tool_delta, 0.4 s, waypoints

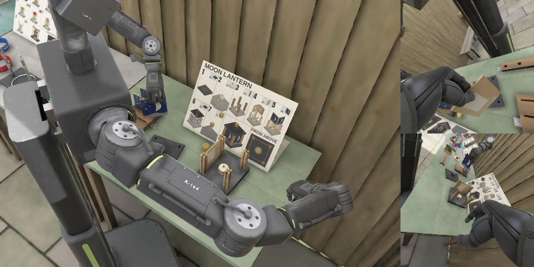R 284 965 549, 0 100 0, -44 0 90, 18, tips 12 17 105, 13 61 105, 5 36 62, -8 33 55, -18 33 50. L -173 1000 1016, 2 100 1, -4 -1 100, 0, tips 14 -33 104, 18 -45 105, 3 -44 105, -11 -42 102, -23 -40 91. Base. Camera 2020, 1 76 65, 100 -1 0

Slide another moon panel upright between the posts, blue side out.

R500499500501500500499t500500500i500500500m500500500l500500500 L451458461501499460500t500486495i499509497m500504498r501502499l500499501 B500500500
